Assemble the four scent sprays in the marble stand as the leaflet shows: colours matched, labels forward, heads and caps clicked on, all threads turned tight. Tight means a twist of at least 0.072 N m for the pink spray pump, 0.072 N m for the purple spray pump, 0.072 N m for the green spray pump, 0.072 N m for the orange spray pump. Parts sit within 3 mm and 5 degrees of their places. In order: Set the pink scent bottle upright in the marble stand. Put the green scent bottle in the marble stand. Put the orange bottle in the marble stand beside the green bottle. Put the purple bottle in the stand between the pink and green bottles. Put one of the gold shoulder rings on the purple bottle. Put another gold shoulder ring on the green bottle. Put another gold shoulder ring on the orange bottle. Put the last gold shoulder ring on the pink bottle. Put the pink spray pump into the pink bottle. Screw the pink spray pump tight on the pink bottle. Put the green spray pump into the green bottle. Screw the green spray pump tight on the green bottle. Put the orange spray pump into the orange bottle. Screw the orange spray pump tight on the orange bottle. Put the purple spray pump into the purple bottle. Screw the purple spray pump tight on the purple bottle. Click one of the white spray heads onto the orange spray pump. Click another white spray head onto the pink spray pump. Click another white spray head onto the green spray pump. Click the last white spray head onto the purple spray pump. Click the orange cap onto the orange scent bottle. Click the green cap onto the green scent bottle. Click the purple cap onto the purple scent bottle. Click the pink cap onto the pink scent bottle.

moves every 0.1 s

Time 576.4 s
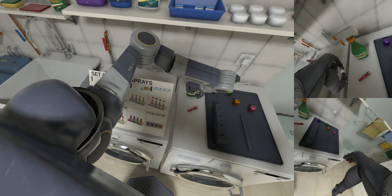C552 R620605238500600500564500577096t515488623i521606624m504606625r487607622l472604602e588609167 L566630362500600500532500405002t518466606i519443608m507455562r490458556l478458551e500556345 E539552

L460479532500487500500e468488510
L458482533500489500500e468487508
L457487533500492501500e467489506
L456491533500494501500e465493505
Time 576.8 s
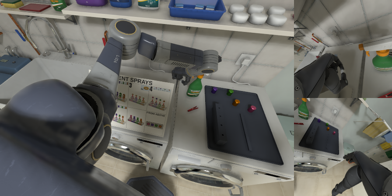C552 R620605238500600500564500577096t515488623i521606624m504606625r487607622l472604602e589609167 L549622376500600500547500412002t518466606i519443608m507455562r490458556l478458551e486550349 E539552

L455494531500495500500e464495504
L453498529500496500500e463496502
L451501527500495500500e464498500
L450501525500493500500e465499498
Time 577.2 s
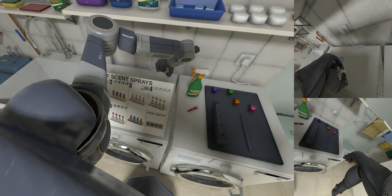C552 R620605238500600500564500577096t515488623i521606624m504606625r487607622l472604602e588609167 L529621390500600500554500416002t518466606i519443608m507455562r490458556l478458551e469548350 E539552

L449502522500493500500e466498496
L448503520500492500500e468500495
L448504518501491500500e469502494
L447505516501490501500e472500493
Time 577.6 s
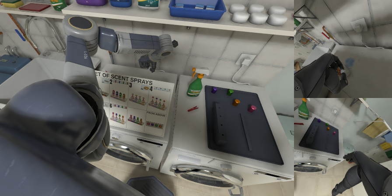C552 R620605238500600500564500577096t515488623i521606624m504606625r487607622l472604602e589609167 L506622399500600500564500423002t518466606i519443608m507455562r490458556l478458551e454548348 E539552

L447505515500490501500e473502492
L447505514500490500500e475504492
L447506513500490500500e476503491
L447507513500489500500e479503491
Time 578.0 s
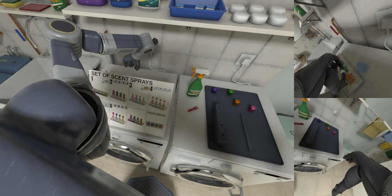C552 R620605238500600500564500577096t515488623i521606624m504606625r487607622l472604602e589609167 L483625406500600500575500433002t518466606i519443608m507455562r490458556l478458551e443549344 E539552

L447509512500489500500e482505492
L447511512500489500500e484509493
L450512512501490500500e487509494
L455515510501491500500
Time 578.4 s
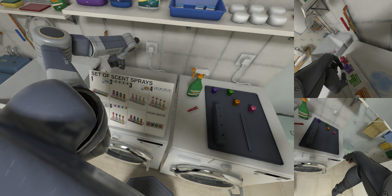C552 R620605239500600500564500577096t515488623i521606624m504606625r487607622l472604602e589609167 L460630412500600500584500446002t518466606i519443608m507455562r490458556l478458551e435552341 E539552

L464517508500493500500
L474517505500495501500t502492496r500499499
L485515503501497501500
L493511501
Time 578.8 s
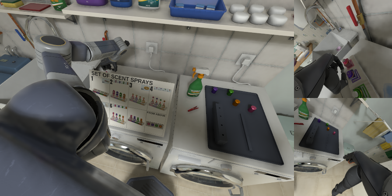C552 R620604239500600500564500577096t515488623i521606624m504606625r487607622l472604602e589609166 L449638415500600500589500454002t518466606i519443608m507455562r490457556l478458551e434558340 E539552

L498506499501499500500
L500502498
L500499499500500500500
hold
hold
